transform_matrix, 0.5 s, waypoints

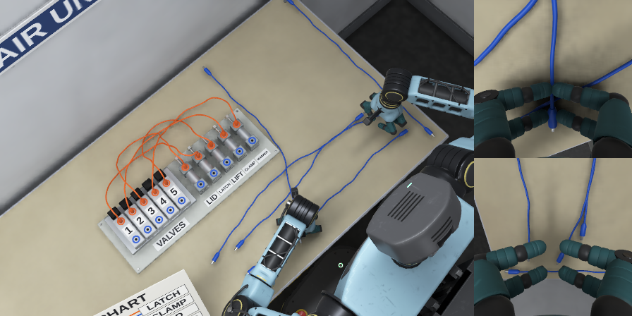R 297 -385 94, 0 2 -100, 99 -14 0, 13, tips 19 -15 109, 19 15 110, -19 14 109, -19 -15 109. L 295 -7 -9, 2 -1 -100, -66 -75 0, 0, tips 19 6 108, 19 -8 108, -19 -12 107, -19 11 107. Base. Camera 130 344 1703, 24 -22 -94, -76 -64 -4
right matrix: 0.143 0.990 -0.002 0.297 0.990 -0.143 0.020 -0.385 0.020 -0.005 -1.000 0.094; gripper: 0.013; thumb: 0.019 -0.015 0.109; index: 0.019 0.015 0.110; middle: -0.019 0.014 0.109; ring: -0.019 -0.015 0.109
left matrix: 0.747 -0.665 0.015 0.295 -0.665 -0.747 -0.011 -0.007 0.019 -0.002 -1.000 -0.009; gripper: 0.000; thumb: 0.019 0.006 0.108; index: 0.019 -0.008 0.108; middle: -0.019 -0.012 0.107; ring: -0.019 0.011 0.107
base: 0.000 0.000 0.000

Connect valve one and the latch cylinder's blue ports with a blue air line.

right matrix: 0.143 0.990 -0.003 0.298 0.990 -0.143 0.021 -0.385 0.020 -0.006 -1.000 0.094; gripper: 0.014; index: 0.019 0.016 0.110; middle: -0.019 0.015 0.110
left matrix: 0.747 -0.665 0.013 0.295 -0.665 -0.747 -0.009 -0.006 0.016 -0.003 -1.000 0.014; thumb: 0.019 0.004 0.107; index: 0.019 -0.004 0.106; middle: -0.019 -0.008 0.106; ring: -0.019 0.007 0.106
